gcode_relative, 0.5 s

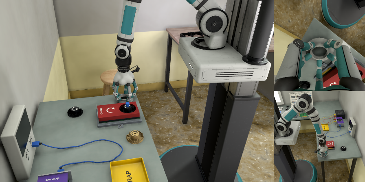R 435 -55 24, 0 0 -100, 20 98 0, 50, tips 0 -33 146, 32 -10 146, 19 27 146, -19 26 146, -31 -10 146. Base. Camera 448 994 686, -6 -85 -52, -100 7 0

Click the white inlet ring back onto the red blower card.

G91 G1 X-2.0 Y23.3 Z64.0 A0.0 B0.0 C0.0 S34.6
M100 (thumb) 0.0 1.9 -1.5
M100 (index) -2.5 0.8 -1.2
M100 (middle) -0.6 -2.3 -1.3
M100 (ring) 1.5 -2.1 -1.7
M100 (little) 2.6 1.1 -1.7
